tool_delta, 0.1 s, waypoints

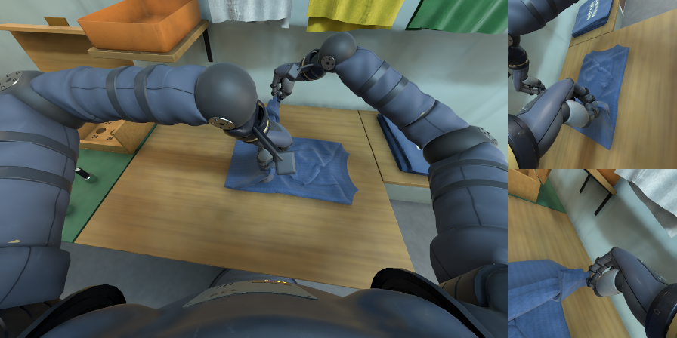R 83 321 522, -12 98 17, -57 -21 80, 0, tips 16 44 122, 21 57 125, 4 56 124, -13 52 122, -27 55 109. L 33 321 242, -15 99 3, -81 -10 -58, 0, tips 16 -43 122, 21 -58 125, 5 -58 125, -12 -54 122, -28 -56 110. Base. Head -3 54. Camera 1292, 0 81 58, 100 0 0

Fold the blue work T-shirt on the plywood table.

R538531507500501491500t501508497i499492497m501500500r500501500l500500500 L484522504498500492501t501490496i500507498m500504498r500499500l500499500 B500500460 E500500
